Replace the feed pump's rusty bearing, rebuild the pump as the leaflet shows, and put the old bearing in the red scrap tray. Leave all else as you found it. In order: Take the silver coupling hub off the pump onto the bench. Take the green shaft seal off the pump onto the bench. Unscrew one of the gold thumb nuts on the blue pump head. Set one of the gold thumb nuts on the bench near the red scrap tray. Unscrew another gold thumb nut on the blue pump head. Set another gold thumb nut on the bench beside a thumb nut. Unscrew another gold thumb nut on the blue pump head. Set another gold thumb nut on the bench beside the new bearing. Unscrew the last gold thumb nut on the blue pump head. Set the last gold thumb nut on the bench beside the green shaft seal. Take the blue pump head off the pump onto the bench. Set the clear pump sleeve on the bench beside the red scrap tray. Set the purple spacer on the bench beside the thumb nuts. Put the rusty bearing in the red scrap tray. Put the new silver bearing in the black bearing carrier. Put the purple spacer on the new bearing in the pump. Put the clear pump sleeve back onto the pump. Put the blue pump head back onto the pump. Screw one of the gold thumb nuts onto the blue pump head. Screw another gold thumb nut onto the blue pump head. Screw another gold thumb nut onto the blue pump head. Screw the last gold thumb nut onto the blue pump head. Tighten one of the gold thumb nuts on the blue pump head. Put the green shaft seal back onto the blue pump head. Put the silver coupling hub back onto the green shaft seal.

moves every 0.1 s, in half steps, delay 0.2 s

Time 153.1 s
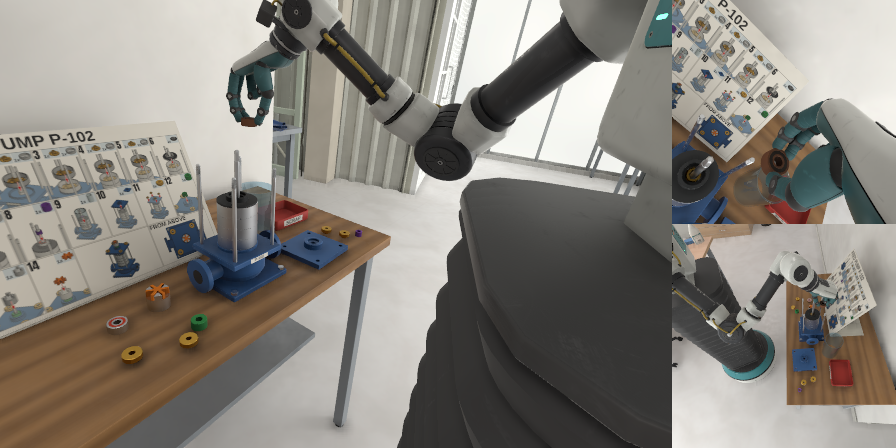C525 R463532434497600502410497543022t515529624i523567625m506564625r490543556l478542551e550529401

B512447486
B511451487
B509458489
B507466491
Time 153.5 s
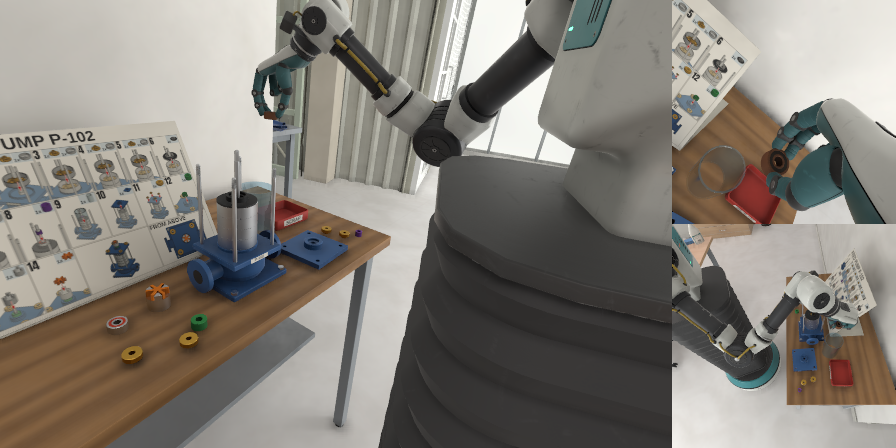C525 R469533461497600501412497547022t515529624i524567625m506564625r490543556l478542551e554530424

B505476494
B503488497
hold
hold
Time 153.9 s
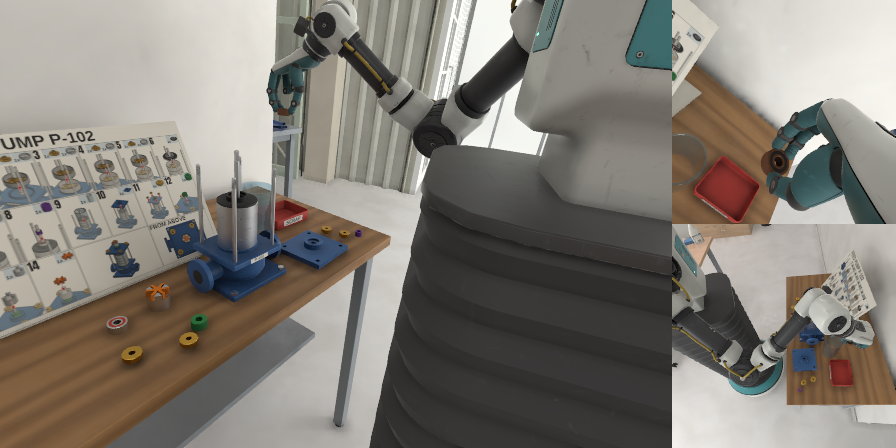C525 R474533477497600501413497549022t515529624i524567625m506565625r490543556l478542551e558530439

R501496496
hold
hold
hold
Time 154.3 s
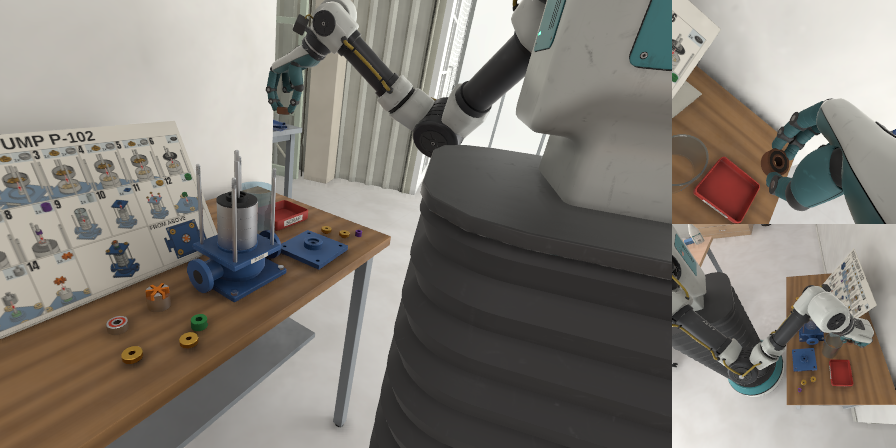C525 R473532475497600502413497549022t515529624i524567625m506564625r490543556l478542551e558530440

Rt503518494i498488496
hold
hold
hold
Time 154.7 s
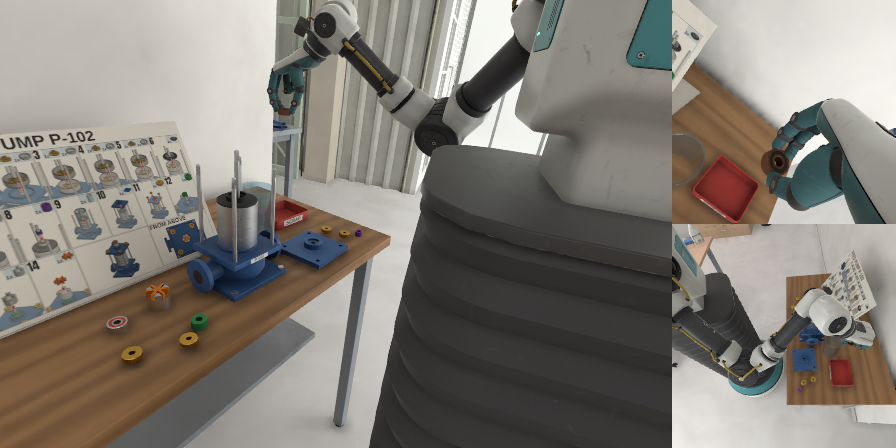C525 R474533477497600501413497549022t515529624i524566625m506564625r490543556l478542551e558530440

R501498498
R502508501500498500500
R501522503500494500500
R501540506500488500500
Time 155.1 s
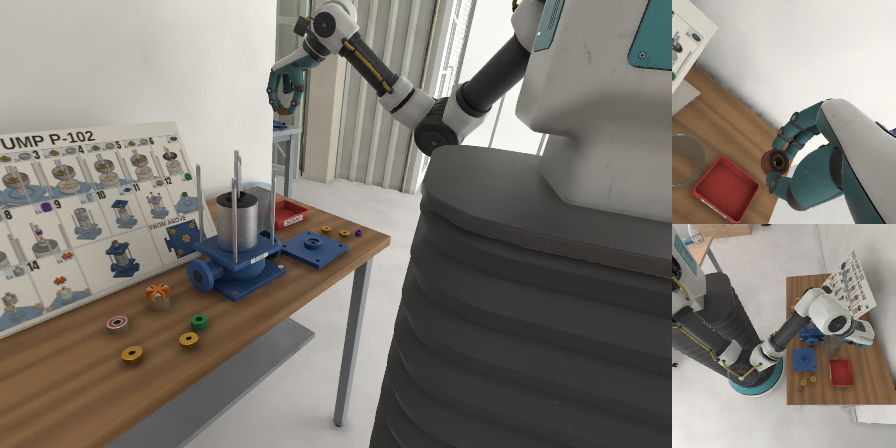C525 R474533476497600502413497549022t515529624i524567625m506564625r490543556l478542551e558530440

R500554510500482500500
R499568512500476500500
R500578514501470498500
R500582514501466498500
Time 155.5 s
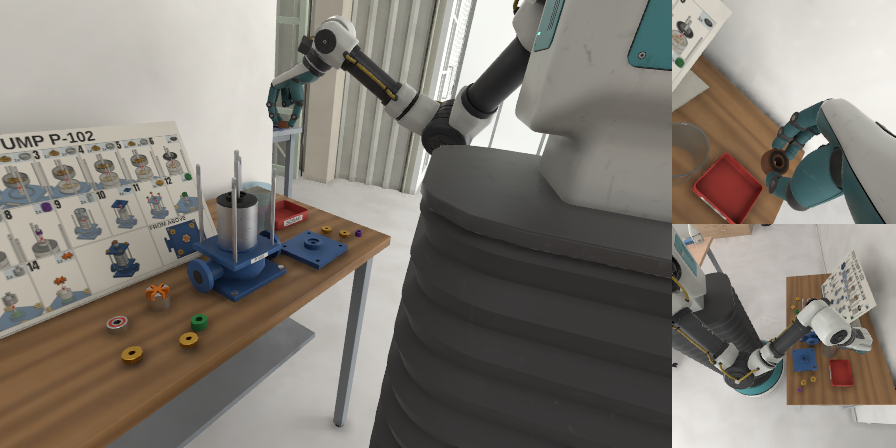C525 R474542478497600501408497540022t515529624i524567625m506564625r490543556l478542551e562530441

R500580514500464500500
R499578512500464500500
R501578513500464500500
R499578512500464500500
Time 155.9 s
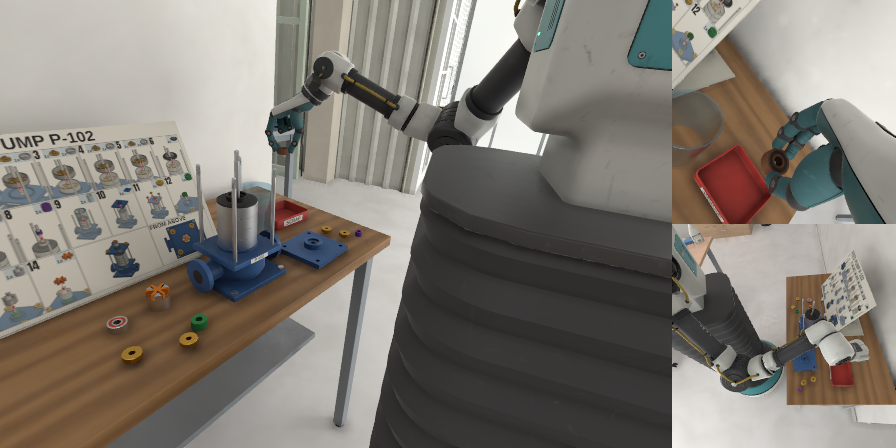C525 R473560482498600500401498517022t515529624i524567625m506564625r490543556l478542551e565531441

R498578513501466498500
R498574511501470498500
R499566509500476500500
R501556506500484500500
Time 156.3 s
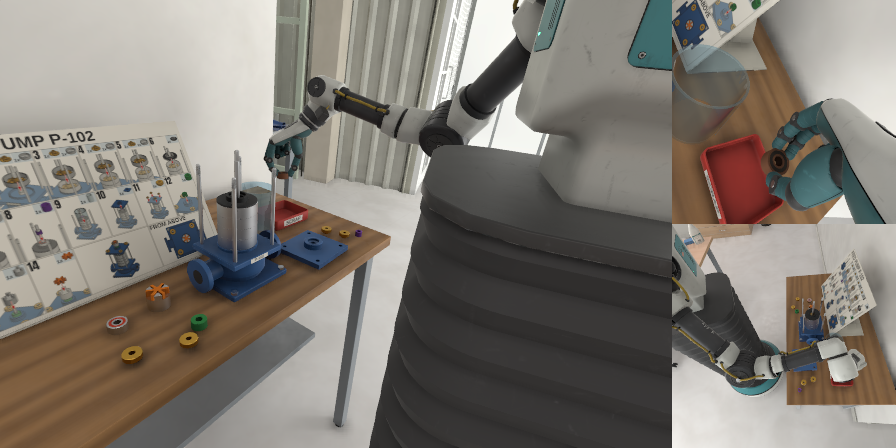C525 R473576485500600500400500492022t515529624i524567625m506564625r490543556l478542551e561531440

R502544501500490500500
R503528499
R501518498503498499500
hold
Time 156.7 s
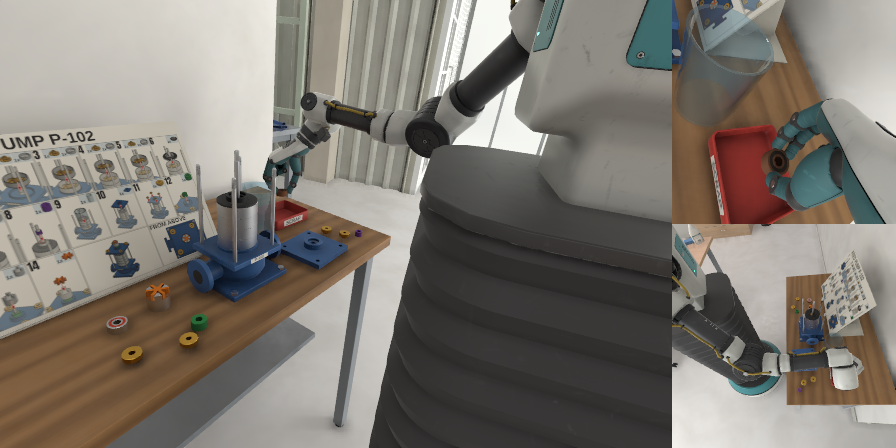C525 R473588486500600499402500482022t515529624i524567625m506564625r490543556l478542551e554529439

hold
hold
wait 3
R503496499
hold
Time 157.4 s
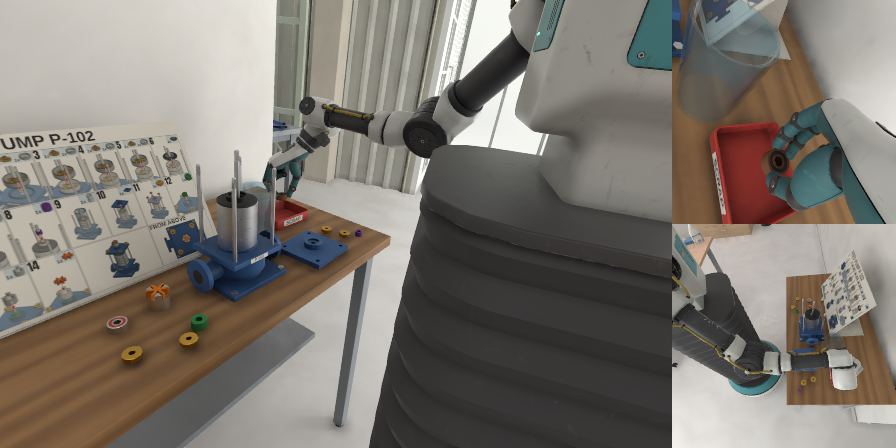C525 R473590486500600500402500481022t515529624i524567625m506564625r490543556l478542551e552530438

hold
hold
R499502497500504500500
R498512499499508502500
R494522501499512502500
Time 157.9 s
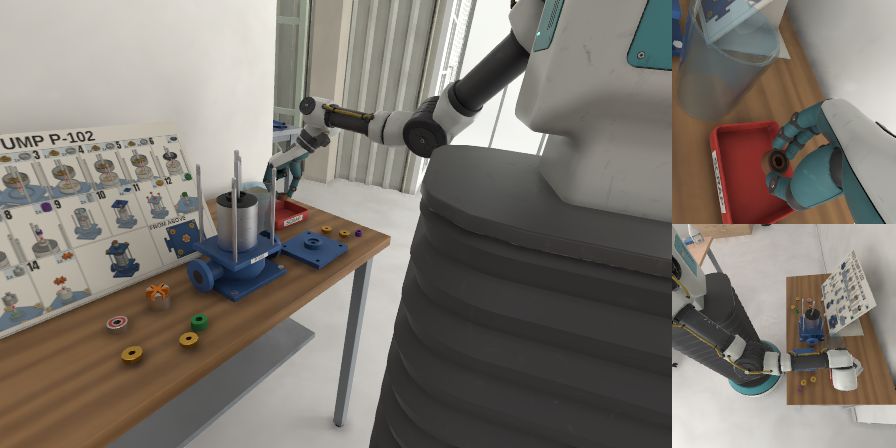C525 R473590487500600500402500481022t515529624i524567625m506564625r490543556l478542551e552529438

R493526503502512501500
R494530501502510501500
R499534497
R501534498
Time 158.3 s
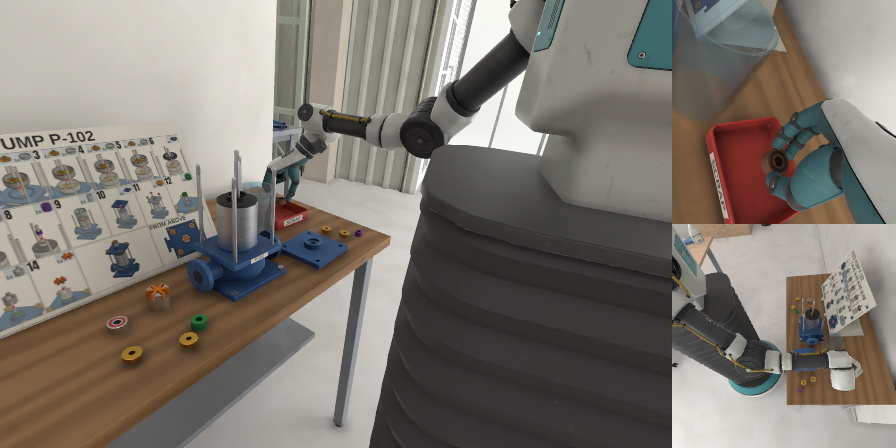C525 R472595487500600500401500488022t515529624i524567625m506564625r490543556l478542551e550530437

R502532497
R502524497
R501516496
hold
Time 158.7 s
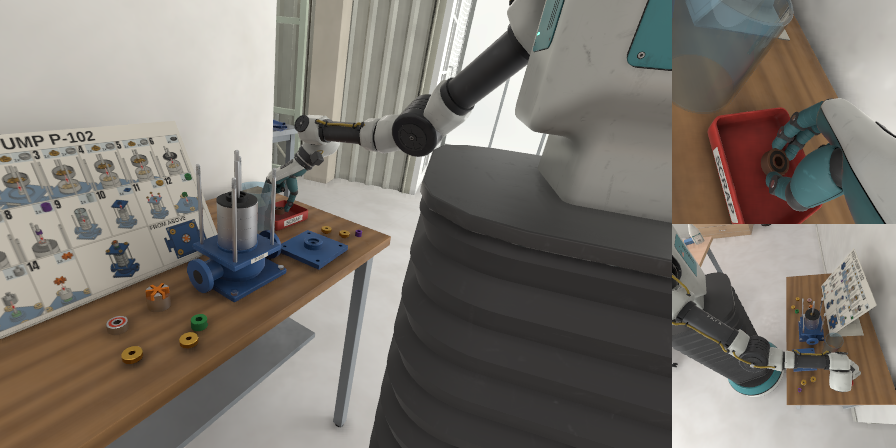C525 R472602488499600500400499491022t515529624i524567625m505564625r490543556l478542551e546528436

R502498497
hold
hold
hold
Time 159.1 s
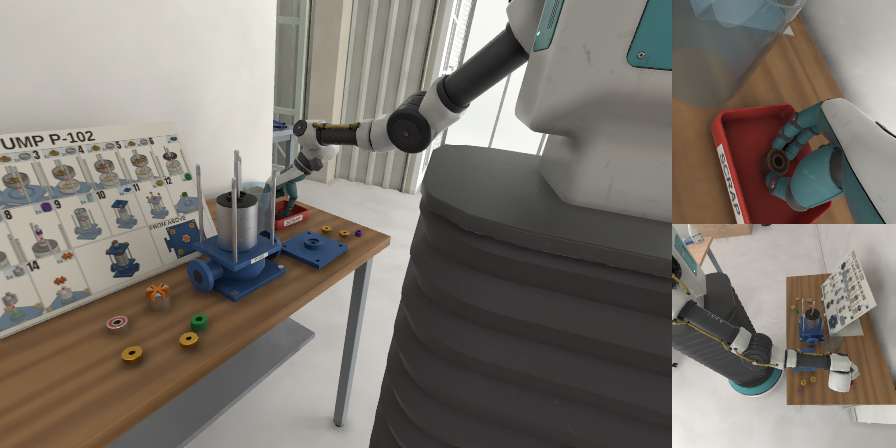C525 R471605488499600500400499490022t515529624i524566625m505564625r490543556l478542551e543527436

Rt501509498i499494499m500497499
Rt500499500i500499500m500499500
Rt500498500i500502500m500502500
R501494498t500496500i500504500m500504500
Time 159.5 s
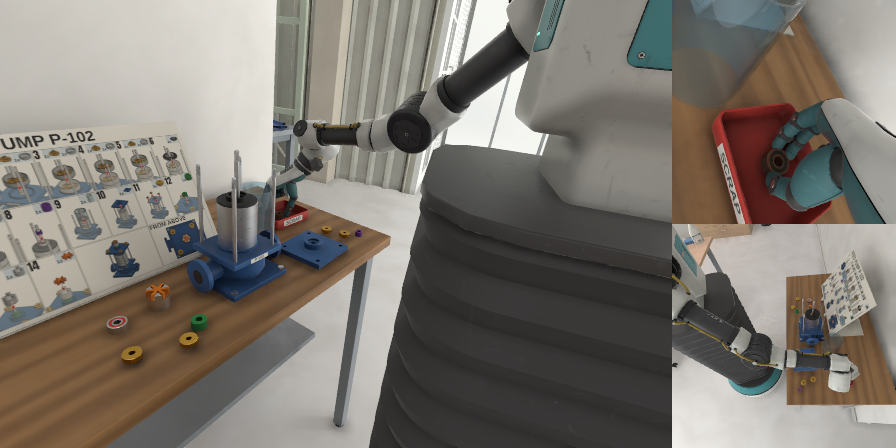C525 R471605488499600500400499490022t515529624i524567625m505564625r490543556l478542551e544527436

R501484498t500492500i500509500m500510500r500499502l500499501
R499470497i500507500r500498506l501497503
R502454497500502500500i500503500m501507500r500499504l501498505
R503442495r500497504
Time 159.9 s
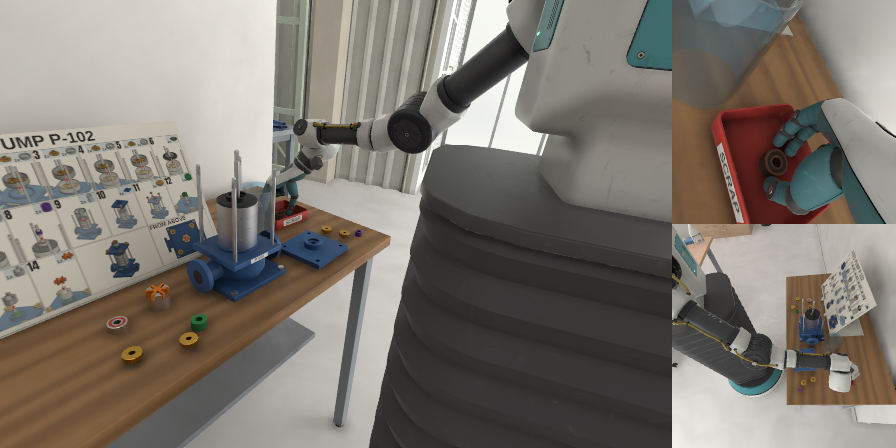C525 R471604488499600500400499491036t515522624i524574625m506572625r490543557l478541551e544528436

R504428491500508500500m501500500r500499504l500500502
R502416487500514500500r500498503l500500502
R502404482500520500500r500500502
R502396479500524500500r500500502l500500502
